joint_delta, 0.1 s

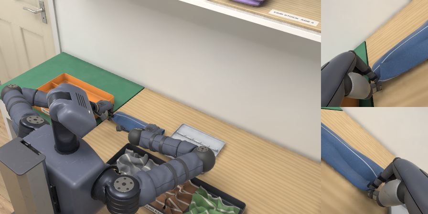R joints 86 21 -103 115 25 -80 97, 527 21 19, 30 5 -95, 94 16 31, 0, tips 14 39 125, 17 51 126, 6 45 62, -10 43 56, -22 42 51. L joints 69 72 -86 130 20 -61 79, 519 275 20, 31 1 -95, -95 -3 -31, 0, tips 15 -39 125, 17 -53 126, 7 -45 63, -10 -43 56, -22 -42 51. Torso joints 545. Camera -437 -707 1183, 64 45 -62, 61 -79 5

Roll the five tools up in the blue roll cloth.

R503503506501516502493500t503512494i502489494m500499505r500497503l501498503 L508500502499528495486501t502487494i502512494m500501505r500501502l500500503
